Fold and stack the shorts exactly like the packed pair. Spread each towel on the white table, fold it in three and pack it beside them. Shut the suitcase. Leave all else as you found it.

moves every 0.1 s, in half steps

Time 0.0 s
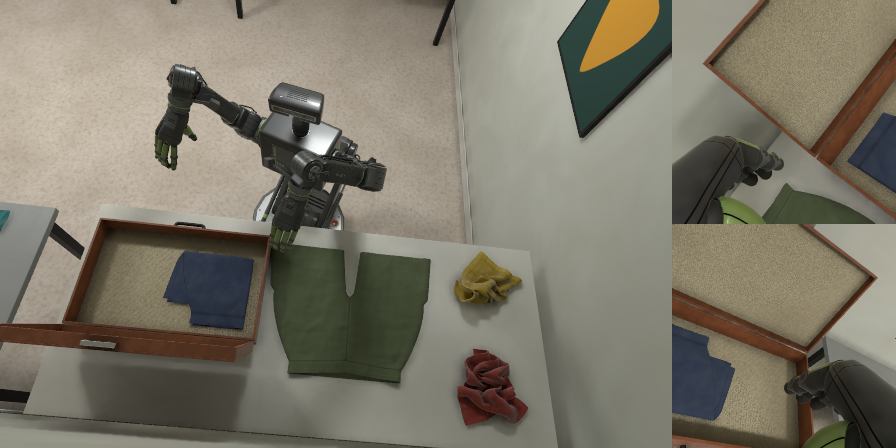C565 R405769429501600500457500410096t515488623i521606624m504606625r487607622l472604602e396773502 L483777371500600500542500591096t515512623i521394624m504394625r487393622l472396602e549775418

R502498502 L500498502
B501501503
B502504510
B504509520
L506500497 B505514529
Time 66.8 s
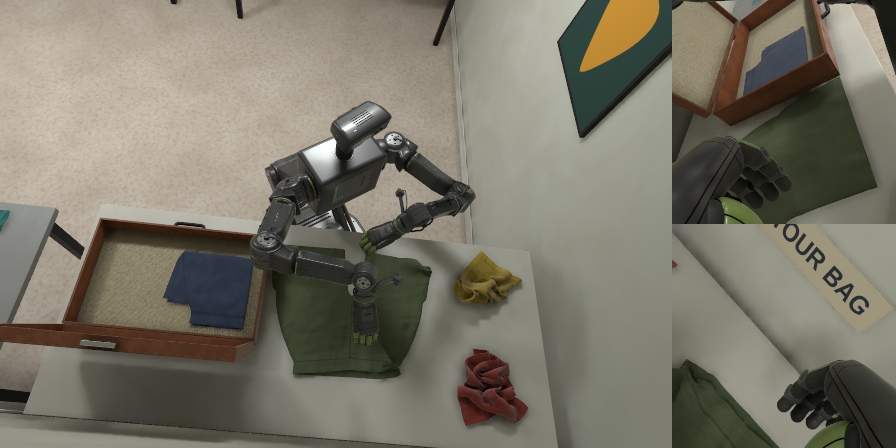C565 R548826312500600500517500401061t515509625i521585626m504584626r487585622l473587609e471786357 L560833386500600500596500526052t515487624i521419625m504420625r487419622l472417609e639819428

R497494508 L493498505500504502500
hold
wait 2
L500498502
hold
R503496504 L502498502
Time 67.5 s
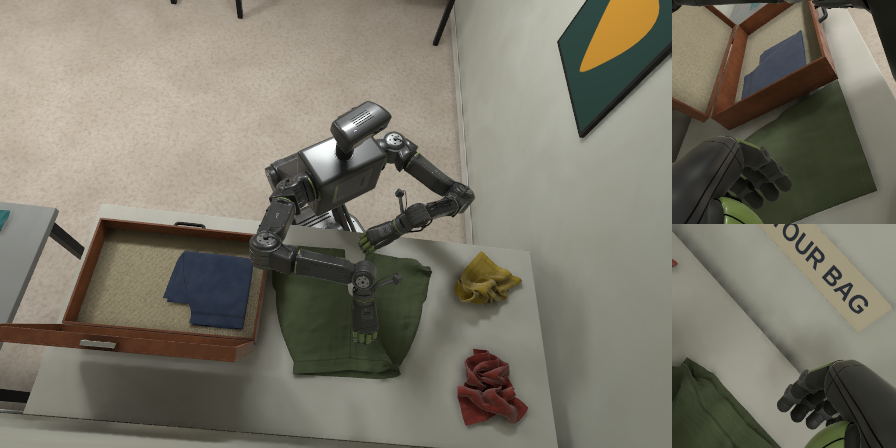C565 R548826312500600501517500401061t515509625i521585626m504584626r487585622l473587609e471785358 L560833386499600500597500526052t515487624i521419625m504420625r487419622l472417609e639819428

hold
L502498502
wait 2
R501498504
R503500506502498498500e500494502
R509504509505498495500
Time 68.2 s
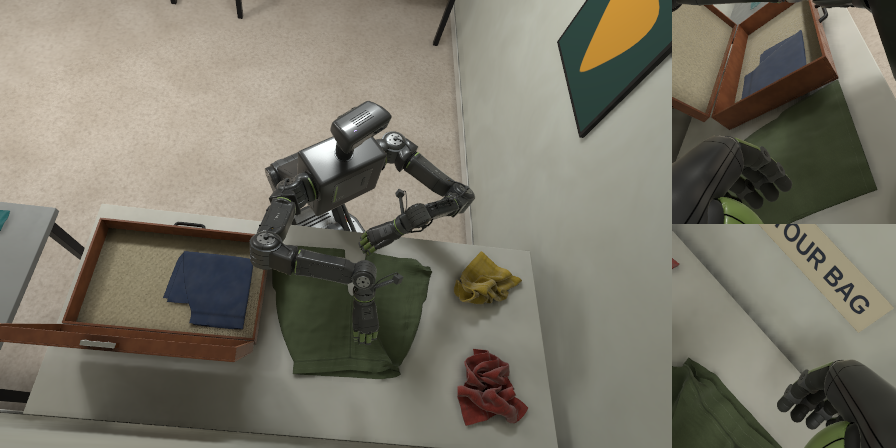C565 R549826313501600501517501402061t515509625i521585626m504584626r487585622l473587609e471785358 L560833386499600500597500526052t515487624i521419625m504420625r487419622l472417609e639819428

R514508514509498493500
R521514521513498488500
R526514527518500483500e500506498
R531516532521500479500e500502500
R535516536525500476500e497508496
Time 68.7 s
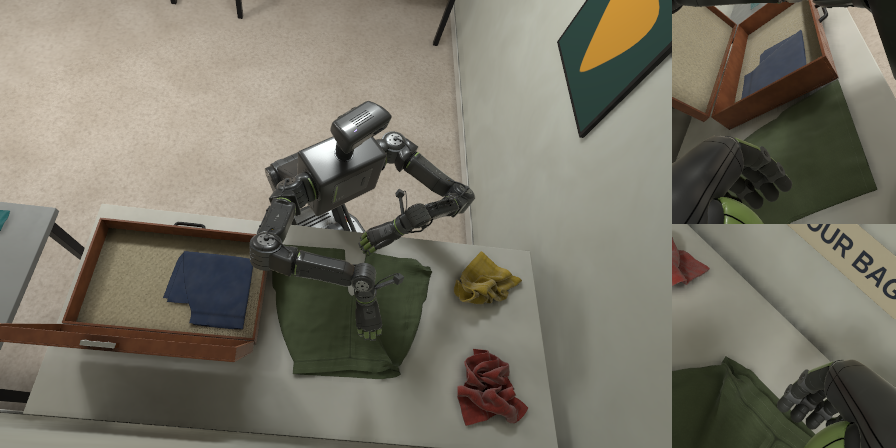C565 R555830319513598515519513403061t515509625i521585626m504584626r487585622l473587609e471786357 L560833386499600500597500526052t515487624i521419625m504420625r487419622l472417609e639819428

R542514541530500472500e497514494
R546510544534502467500e497514494
R549504548540506464500e495514495
R549496552544508464500e497516492
R551490550547510461500e497520492
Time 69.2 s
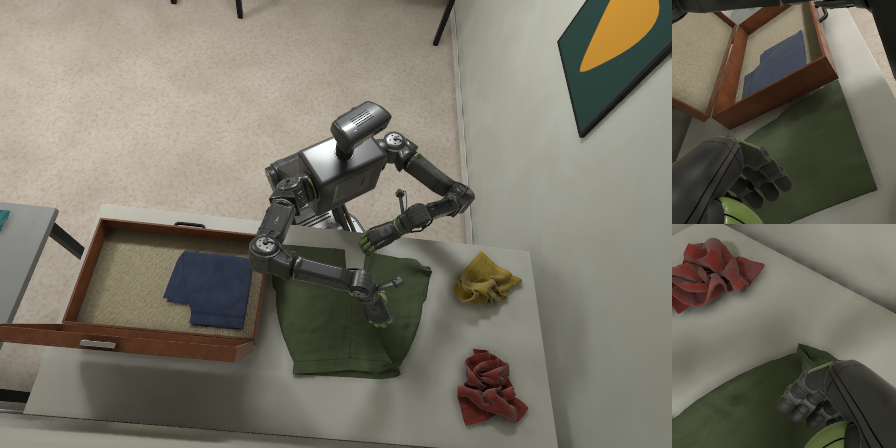C565 R569832332542579545524538411061t515509625i521585626m504584626r487585622l473587609e470790356 L560833386499600500597500526052t515487624i521419625m504420625r487419622l472417609e639819428

R553480545551514459500e495520493
R551468537555520456500e495520493
R550458530559524456500e493522493
R545452516563526455500e495524493
R538446499567532457500e493524493
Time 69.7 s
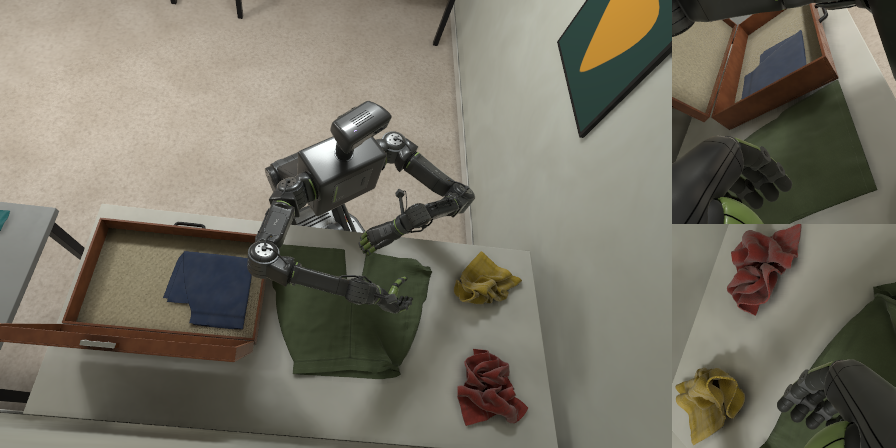C565 R584820341575524562531569435061t515509625i521585626m504584626r487585622l473587609e468795354 L560833386499600500597500526052t515487624i521419625m504420625r487419622l472417609e639819428

R532446480571536458500e493526493
R523448463573540458500e493522495
R513454444578544461500e491524495
R502464427580546463500e491526495
R492474414580550465500e493526495
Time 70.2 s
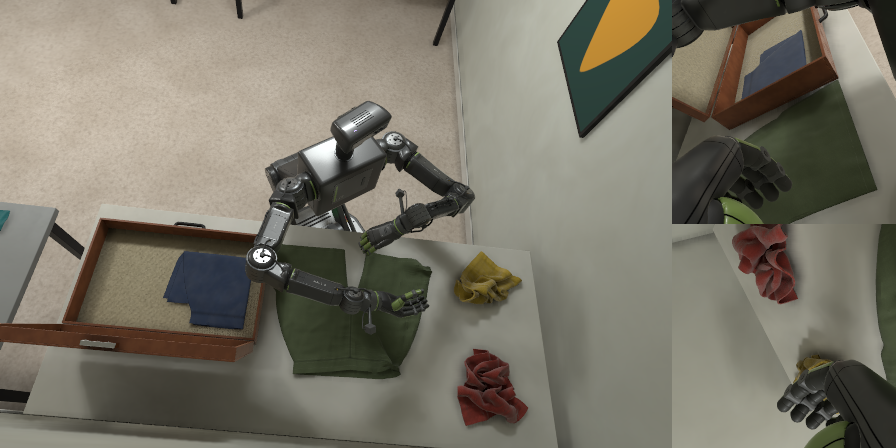C565 R590805326589459521545587478061t515509625i521585626m504584626r487585622l473587609e466801352 L560833386499600500597500526052t515487624i521419625m504420625r487419622l472417609e639819428

R485482407581550469500e497524494
R484484407579548469500e503514496
R484484411577546470500
R489484419577544470500
R490484429577540470500
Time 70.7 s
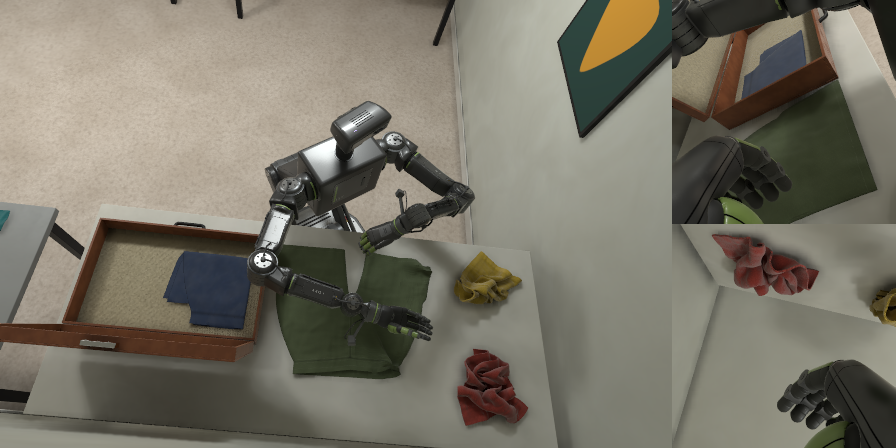C565 R585801298566449446568572515061t515509625i521585626m504584626r487585622l473587609e468805351 L560833386500600500597500526052t515487624i521419625m504420625r487419622l472417609e639819428

R490494443577536471500e526498495
R492504457577532475500e526500495
R496520470578530479500e527502494
R498530484576526482500e527502494
R491542491577526484500e520500497
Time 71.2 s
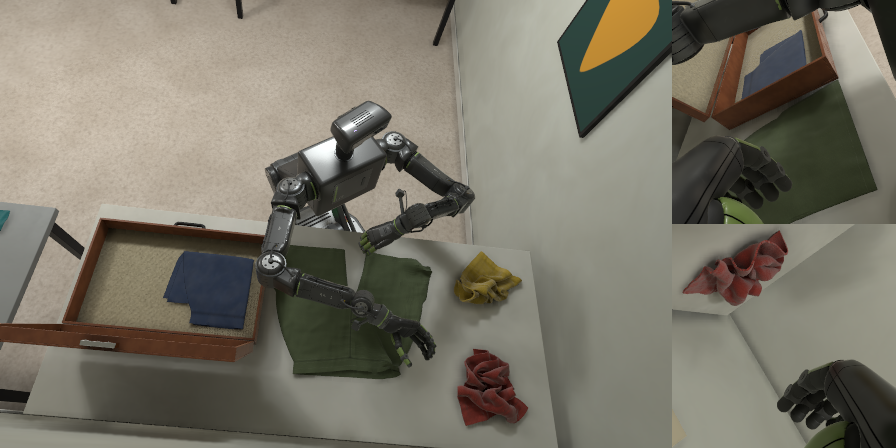C565 R582807284536494407588535532061t515509625i521585626m504584626r487585622l473587609e475805350 L560833386499600500597500526052t515487624i521419625m504420625r487419622l472417609e639819428

R481552492577526488500e516502498
R467560492576528492500e508504499
R449568493576530496500
R435570495574532498500
R427568498571532501500
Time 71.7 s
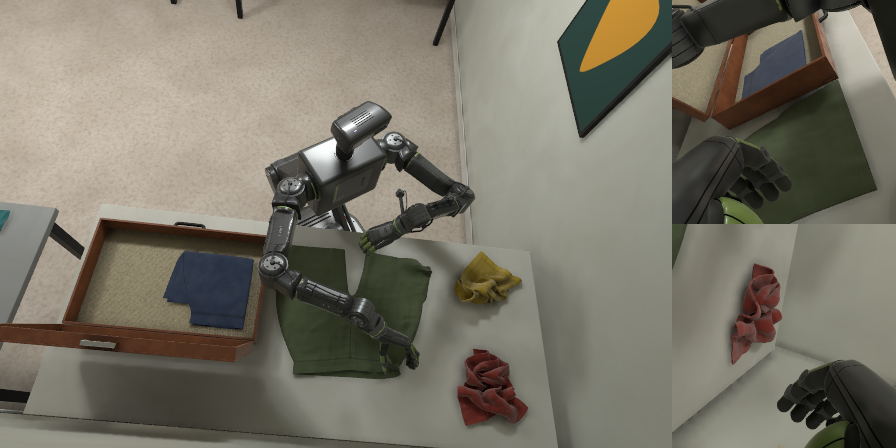C565 R570827282513558420597508521061t515509625i521585626m504584626r487585622l473587609e476806349 L560833386499600500597500526052t515487624i521419625m504420625r487419622l472417609e639819428

R426562504569530501500e488506502
R429552512564528499500e488502502
R438540518558526498500e488504502
R447532523552522499500e490506501
R453522525546518498500e492506499
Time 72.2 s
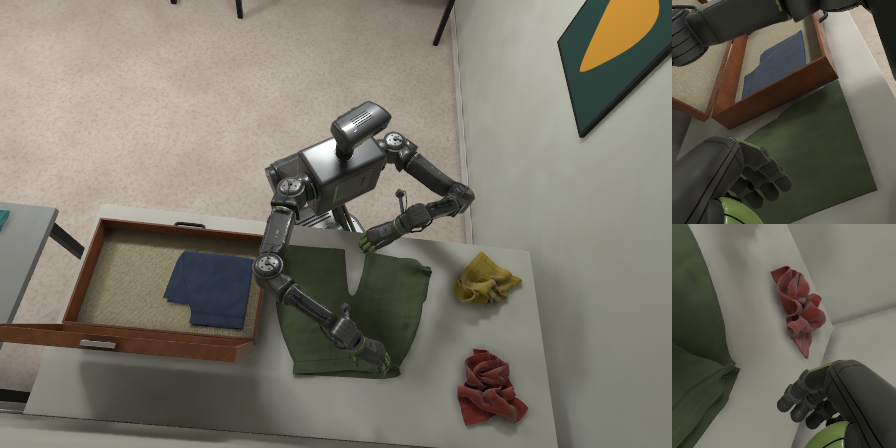C565 R551842287499594465600501499061t515509625i521585626m504584626r487585622l473587609e472808350 L560833386499600500597500526052t515487624i521419625m504420625r487419622l472417609e639819428

R461514523540514497500e494504499
R469508522534510497500
R474504520528508498500
R482500517522508497500
R488500514516506498500
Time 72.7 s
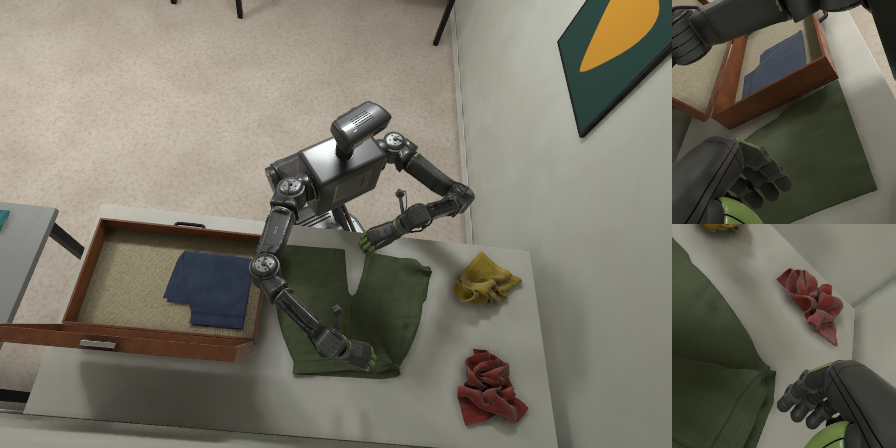C565 R543845293500600495599500489061t515509625i521585626m504584626r487585622l473587609e469809350 L560833386499600500597500526052t515487624i521419625m504420625r487419622l472417609e639819428

R493498511510502499500
R497498506506500499500
hold
hold
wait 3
Lt500506501i500492500m500497500r500499500
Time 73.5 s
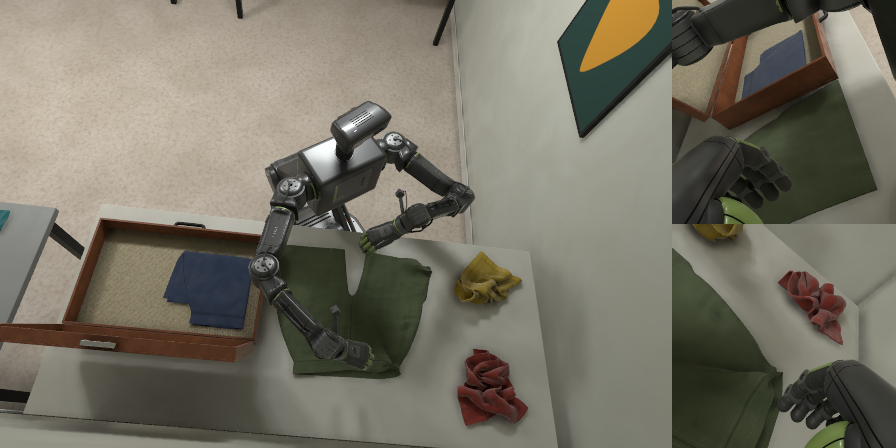C565 R541846294500600500599500488061t515509625i521585626m504584626r487585622l473587609e469810350 L560833386499600500597500526052t515487624i521419625m504420625r487419622l472417609e639819428

Lt499522499i500476495m500484498r500491499l500497500
Lt499536492i500461487m500469493r500479497l499485496
Lt500538485i500463485m500462488r500461488l498470486
Lt499527485i500478489m500468486r500461484l498467479
Lt501514488i500489492
